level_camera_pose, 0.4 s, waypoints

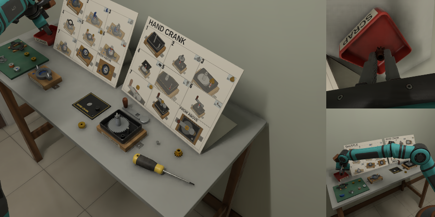R -539 755 1275, 13 90 41, -57 -27 78, 15. Base. Camera 1602, 0 71 71, 100 0 0
R365689569513590541443473578015 B500500500

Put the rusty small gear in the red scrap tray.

R365692569513590541444473578000
